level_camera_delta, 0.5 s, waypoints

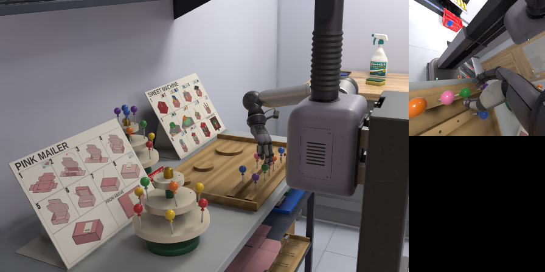R 181 569 1412, 0 100 0, 19 0 -98, 38, tips 12 14 105, 20 65 105, 5 64 105, -8 34 55. Base. Camera 676, -1 32 95, 100 3 0

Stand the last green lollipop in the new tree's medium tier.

R500523501500500500489t500506500i500496500m500495500r500500500 B500500500
